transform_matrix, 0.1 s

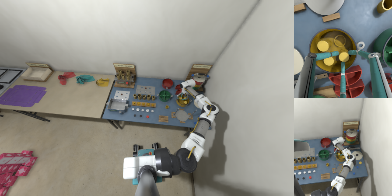R 657 -479 43, 1 2 -100, 81 59 2, 39, tips 0 -23 198, 24 14 199, -23 13 199. Base. Head -4 59. Camera 61 -15 1102, 51 -3 -86, -7 -100 -1
matrix: -0.589 0.808 0.009 0.657 0.808 0.589 0.022 -0.479 0.013 0.020 -1.000 0.043; gripper: 0.039; thumb: 0.000 -0.023 0.198; index: 0.024 0.014 0.199; middle: -0.023 0.013 0.199
base: 0.000 0.000 0.000
head: -0.070 1.029

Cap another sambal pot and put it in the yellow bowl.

matrix: -0.589 0.808 0.009 0.656 0.808 0.589 0.022 -0.480 0.013 0.020 -1.000 0.051; gripper: 0.040; middle: -0.023 0.013 0.198
